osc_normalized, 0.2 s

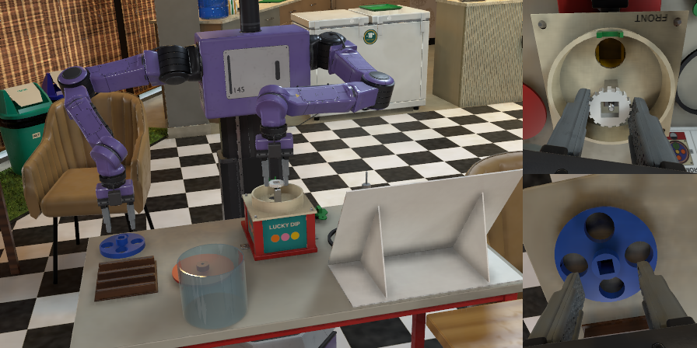R 363 -448 70, 0 1 -100, 1 100 1, 54. L 460 -28 184, 0 0 -100, 21 98 0, 40. Base. Camera 1896 -327 770, -92 17 -36, 20 98 -5

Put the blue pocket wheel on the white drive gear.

[0.000, 0.002, -0.002, -0.002, 0.001, -0.014, -0.14, 0.000, 0.000, 0.000, 0.000, 0.000, 0.000, 0.37, 0.000, 0.000, 0.000]
